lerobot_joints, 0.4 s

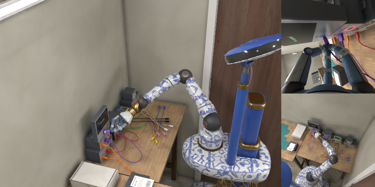R joints 55 54 72 108 25 6 122, 657 128 1033, 63 66 -42, -59 4 -81, 0, tips 0 -8 146, 6 2 149, -6 2 149. Torso joints 507. Base. Camera 140 1453 2189, 20 -82 -54, -98 -21 -4
{"j1.pos": 54.8, "j2.pos": 54.4, "j3.pos": 72.5, "j4.pos": 107.9, "j5.pos": 24.8, "j6.pos": 5.5, "j7.pos": 121.6, "grip.pos": 0, "thumb_x.pos": 0.0, "thumb_y.pos": -7.6, "thumb_z.pos": 145.8, "index_x.pos": 6.2, "index_y.pos": 2.3, "index_z.pos": 148.5, "middle_x.pos": -5.5, "middle_y.pos": 2.2, "middle_z.pos": 149.1, "t1.pos": 507.5, "forward.pos": 0.0, "left.pos": 0.0, "turn_left.pos": 0.0}

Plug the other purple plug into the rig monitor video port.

{"j1.pos": 54.5, "j2.pos": 54.2, "j3.pos": 72.3, "j4.pos": 107.6, "j5.pos": 24.9, "j6.pos": 5.6, "j7.pos": 121.8, "grip.pos": 2, "thumb_x.pos": 0.0, "thumb_y.pos": 1.5, "thumb_z.pos": 141.8, "index_x.pos": -10.8, "index_y.pos": -6.7, "index_z.pos": 137.5, "middle_x.pos": 13.4, "middle_y.pos": -7.8, "middle_z.pos": 137.1, "t1.pos": 507.5, "forward.pos": 0.2, "left.pos": 0.0, "turn_left.pos": 0.0}
